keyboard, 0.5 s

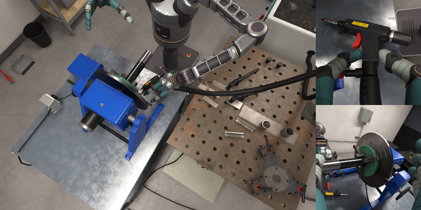R -302 854 791, 35 7 -93, -87 -36 -35, 202, tips 0 -119 232, 37 116 235, 0 116 235, -37 116 235. L -29 1299 603, -47 84 26, 59 8 80, 32, tips 0 36 231, 37 -139 226, 0 -24 234, -37 -141 224. Camera 2332, -3 95 32, 100 4 0

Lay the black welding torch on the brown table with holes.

L> d47 r75 s29 x15 ring 0 14 6
